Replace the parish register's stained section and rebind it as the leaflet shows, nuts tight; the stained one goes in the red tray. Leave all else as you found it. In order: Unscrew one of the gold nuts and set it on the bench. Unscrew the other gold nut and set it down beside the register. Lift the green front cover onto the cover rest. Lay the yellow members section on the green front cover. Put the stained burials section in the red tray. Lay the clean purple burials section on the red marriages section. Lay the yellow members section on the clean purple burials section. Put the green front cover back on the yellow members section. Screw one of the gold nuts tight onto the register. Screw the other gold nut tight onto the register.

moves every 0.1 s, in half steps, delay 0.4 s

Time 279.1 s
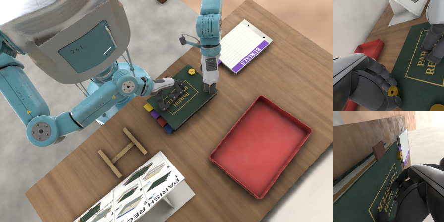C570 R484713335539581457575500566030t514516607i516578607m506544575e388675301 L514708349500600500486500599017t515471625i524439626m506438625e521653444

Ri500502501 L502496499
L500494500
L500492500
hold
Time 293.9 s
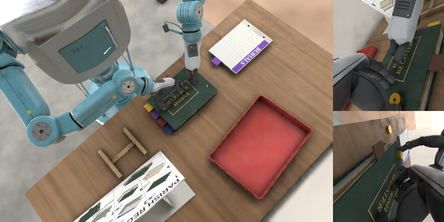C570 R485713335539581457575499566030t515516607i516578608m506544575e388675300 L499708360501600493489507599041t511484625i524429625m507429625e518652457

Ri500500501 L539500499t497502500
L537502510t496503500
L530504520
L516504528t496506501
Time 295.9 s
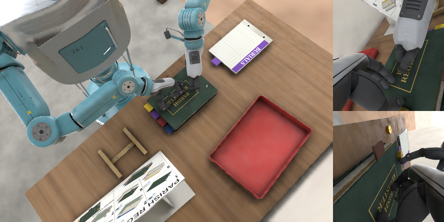C570 R484713335539581457575499566030t514516607i516578608m506544575e388675300 L503708354501600493489507599031t518475624i524429625m507429625e519651451

L468502518
L474500511t503500500
Lt506499500
L497500497
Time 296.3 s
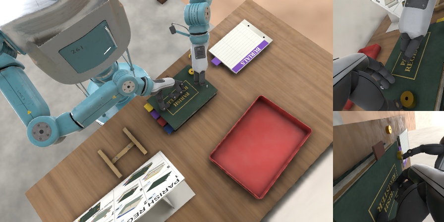C570 R485713335539581457575499566030t514516607i516578608m506544575e388675300 L506708359501600493489507599034t513478624i524429625m507429625e518651457

Lt505497500
Lt505496500
hold
L496500495t504495500
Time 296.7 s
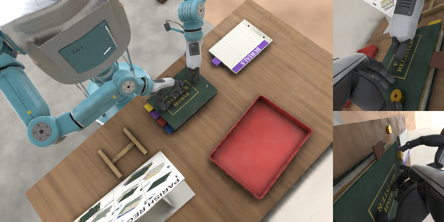C570 R485713335539581457575499566030t514516607i516578608m506544575e389675300 L502708362501600493489507599037t512480624i524429625m507429625e517652459

L483500485
L472500475501500502500t503494500
L476500469t502493499
Rt503500501 L491500469t500493499
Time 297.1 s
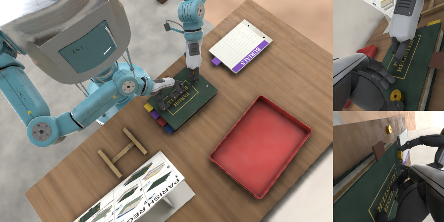C570 R485713335539581457575499566030t514516607i516578608m506544575e388675300 L502708362501600493489507599037t515480625i524429625m507429625e517652459

L511500474t498500500
L524500479t497502500
L535500490t497503500
L538500502
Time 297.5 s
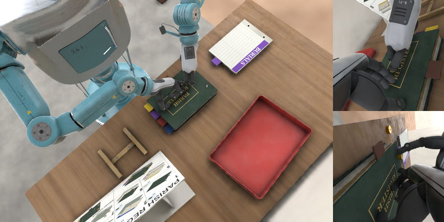C570 R485713335539581457575499566030t514516607i516578608m506544575e388675300 L497708358500600493489507599033t518476625i524429625m507429625e519652453

L536500513t498503500
L527502523
Rt503499501 L510502528t497506501
L492502527t499505501
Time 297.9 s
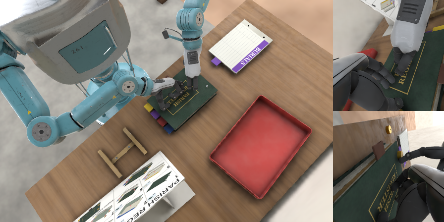C570 R484713335539581457575499566030t514516607i516578608m506544575e388675300 L501708354500600494489506599032t516476624i524429625m507429625e520652450

L477502518t500503501
L465502510t502503501e499494503
L460502497t505502501
L461502484t509500500
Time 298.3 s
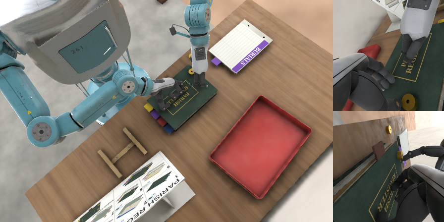C570 R484713335539581457575499566030t514516607i516578608m506544575e388675300 L506707358500600493489507599033t514476624i524429625m507429625e518652456

L471504473t511495500
L489502470t508492499
L508502473t502495499
L524500479t498498500
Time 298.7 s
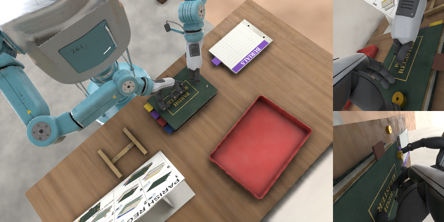C570 R485713335539581457575500566030t514516607i516578608m506544575e388675301 L501707360501600493489507599040t508483625i524429625m507429625e518651457

L535500490
L538500502t497500500
L539502514t495501500
L527502523t495503500
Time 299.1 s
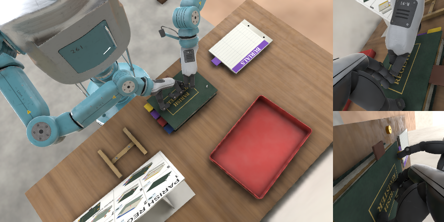C570 R484713335539581457575499566030t514516607i516578608m506544575e388675301 L498708355500600494489506599034t519478624i524429625m507429625e519651450

L510502528t495506501
L493502529
L478502520500500500500t500503501
Ri501499500 L465502510
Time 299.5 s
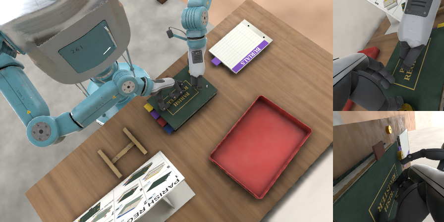C570 R484713335539581457575499566030t514516607i516578608m506544575e388675301 L505707355500600493489507599030t518473624i524429625m507429625e519651452

L462502497t505501500
L461502484t509499500
L473500472t510495500
L490500467t507492499
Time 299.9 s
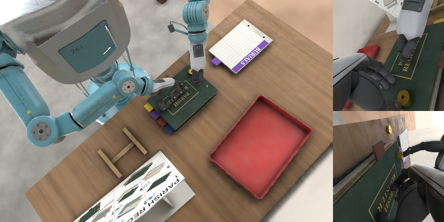C570 R485713335539581457575499566030t514516607i516578608m506544575e388675301 L504707360501600493489507599034t510478624i524429625m507429625e517651458

L510502472t502495500e507492471
L525500481t499498500
Ri500499501 L534500492t497500500
L538500502
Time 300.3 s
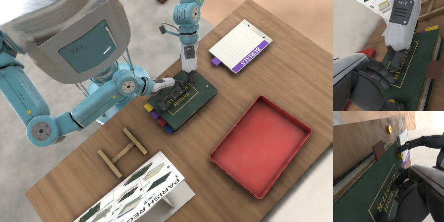C570 R485713335539581457575499566030t514516607i516578607m506544575e388675301 L497707358501600493489507599038t516482625i524429625m507429625e519652454

L539502514t495502500
L527502523t495503500
L510504528t495505501
L492502527t498505501
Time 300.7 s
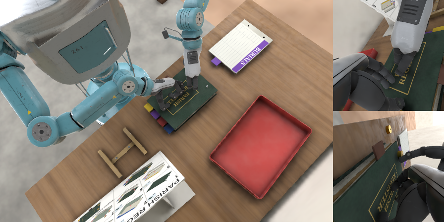C570 R484713335539581457575499566030t514516607i516578607m506544575e389675300 L501707354500600493489507599033t519476624i524429625m507429625e520651450

L478500520
L465502510t502504500
L460502497t506503501
L461502484t510501501
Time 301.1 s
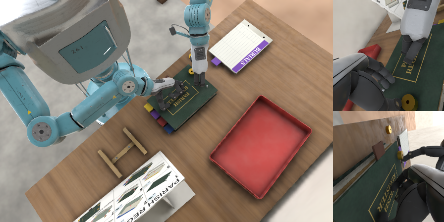C570 R485713335539581457575499566030t514516607i516578608m506544575e388675300 L506707358500600493488507599032t514476624i524429625m507429625e518651455

L474502474t511495500
L489500470t507492499
L508500473t501495499
L524502479t498498500
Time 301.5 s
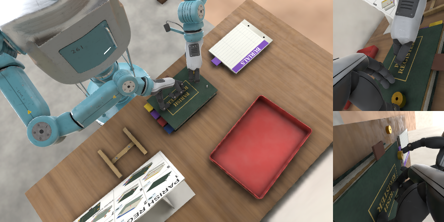C570 R485713335539581457575500566030t514516607i516578608m506544575e389675300 L501707360501600493489507599040t507484624i524429625m507429625e518651457

L535502490
L539500501
L539500514t495501500
L525502524t496503500
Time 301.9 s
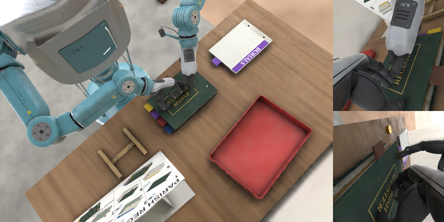C570 R485713335539581457575499566030t514516607i516578608m506544575e388675300 L498707355500600493489507599035t518478624i524429625m507429625e519651450

L507502527
L492502527t499503501
L476500521t501501501
L469500515
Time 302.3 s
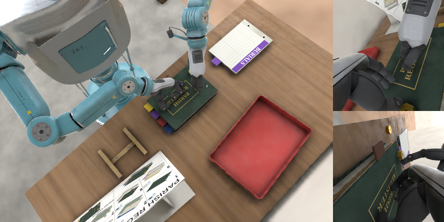C570 R485713335539581457575499566030t514516607i516578608m506544575e388675300 L505707355500600493488507599031t516475624i524429625m507429625e519651452

L479502507t505499500
Rt502500501 L491502499t506497500
Ri501500500 Lt504496499
hold
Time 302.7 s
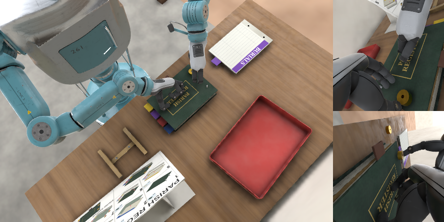C570 R485713335539581457575499566030t514516607i516578608m506544575e388675300 L504707360501600493489507599036t511480625i524429625m507429625e517652458

Lt501495499
hold
R499514498 L495500493t499495499
Ri500499500 L483500485t499494499
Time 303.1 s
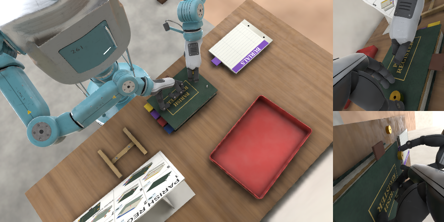C570 R485713335539581457575499566030t514516607i516578608m506544575e388675300 L501707361501600493489507599037t516481625i524429625m507429625e517652459

L478500474e510494468
L485500469t498494499e511492465
L498500470t498496500
L514502477t499501501
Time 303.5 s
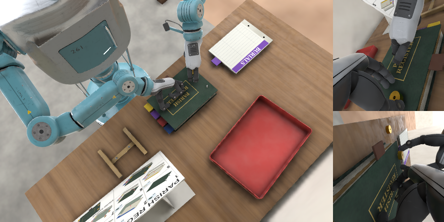C570 R484713335539581457575499566030t514516607i516578607m506544575e388675300 L500707361500600493489507599036t517480624i524429625m507429625e517652458

L528500484t500503501
Ri500499501 L536500493
L539502505
L533502516t499503500
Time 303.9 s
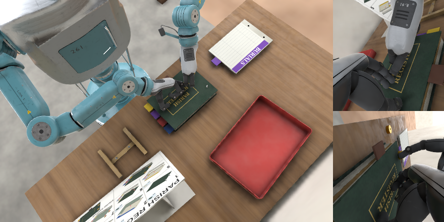C570 R484713335539581457575499566030t514516607i516578607m506544575e388675300 L497707356500600493489507599031t516474624i524429625m507429625e519651451

L519502525t499504500
L503502527t499504500
L487502525
Rt503499501 L474500520
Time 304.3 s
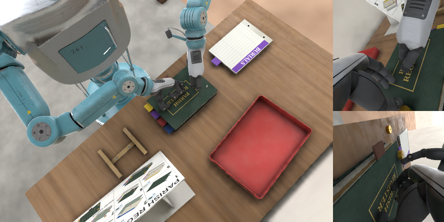C570 R484713335539581457575499566030t514516607i516578607m506544575e388675300 L504707354500600493489507599031t516475624i524429625m507429625e519651451

L471502514t503500500
L482504510504500500500
L492504508509500501500t503497500
L499504507512500502500t502497500
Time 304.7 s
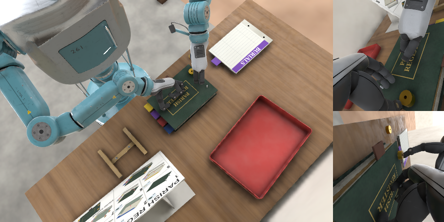C570 R485713335539581457575499566030t514516607i516578607m506544575e388675300 L505707360501600493489507599035t513479624i524429625m507429625e518651457

L500504506t500498500
L503504501504500500500
L502502499t499500500
hold
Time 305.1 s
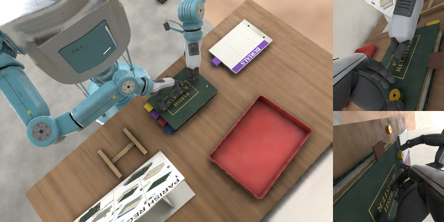C570 R485713335539581457575499566030t514516607i516578608m506544575e388675300 L501708363500600496489504599036t515479624i524429625m507429625e517651458

hold
Lt500496500i500505500m500505500
L501502502t500490500i500511500m500511500
Lt500489500i500512500m500512500
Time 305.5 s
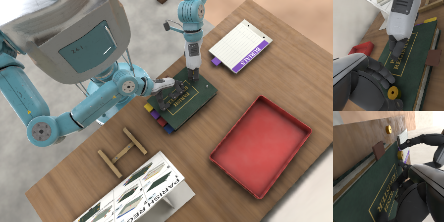C570 R485713335539581457575499566030t514516607i516578608m506544575e388675300 L501708363500600500489500599034t515478624i524429625m507429625e518651457

Lt500490500i500506500m500506500
Lt500500499
L502502499500496500500t501493497i499503498m499505497
L502502499500474500500t501485495i498507497m499508496
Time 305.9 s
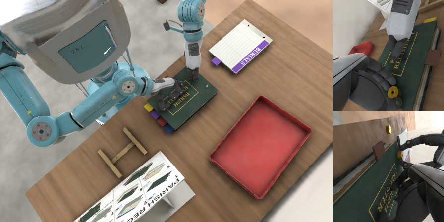C570 R485713335539581457575499566030t514516607i516578608m506544575e388675300 L501708364500600500489500599021t515472624i524436626m507436626e518651457

L501502497500452500500t502480493i498509497m499510495
L501502497500440500500t501481494
L501500497500442500500t501481494e512496460
L502498499498462501500
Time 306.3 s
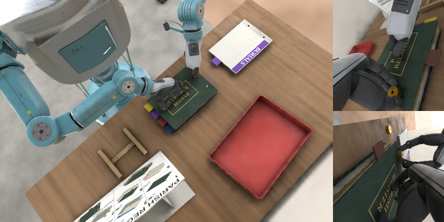C570 R485713335539581457575499566030t514516607i516578608m506544575e388675300 L501708364500600500485500599018t515471624i524439625m506438625e517651458

L502494499500486500500
L500492500
L499492498
hold
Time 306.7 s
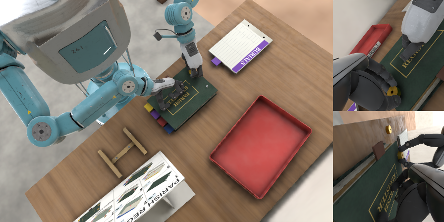C570 R485713335539581457575499566030t514516607i516578608m506544575e388675300 L501708364500600500448500586016t515470624i524440625m506439625e519651452

hold
hold
L501492502500504500500
L495482504500510500500
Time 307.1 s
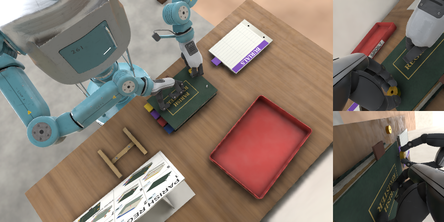C570 R485713335539581457575499566030t514516607i516578608m506544575e389675300 L501707364500600500446500584016t515470624i524440625m506439625e520650451

L490486508500520500500
L486494513500528500500
L485500517500534500500
L484502518500536500500
L484502518501536502500
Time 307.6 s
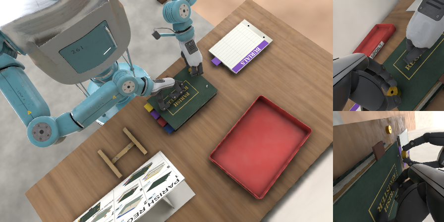C570 R485713335539581457575499566030t514516607i516578608m506544575e389675300 L501705364500600500449500586016t515470624i524440625m506439625e519650452

L483500516501534502500
L483500516498534501500
L483502516500536500500t500481494
L484502518501536502500
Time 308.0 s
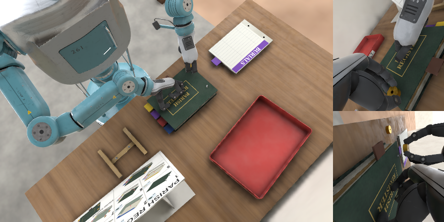C570 R485713335539581457575499566030t514516607i516578608m506544575e389675300 L497704367501600500470500595016t515470624i524440625m506439625e517650459

L484500518501536502500
L483500516500536500500
L483502516500534500500
L485506515500534500500
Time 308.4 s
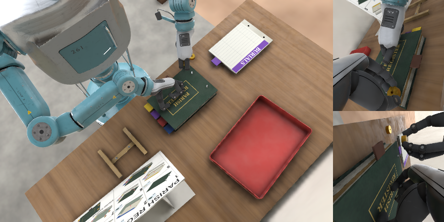C570 R485713335539581457575499566030t514516607i516578608m506544575e389675300 L493704371500600500496500600016t515470624i524440625m506439625e515651465

L488512514500532500500
L493528509500530500500
L495546504500526500500
L498554501500524500500
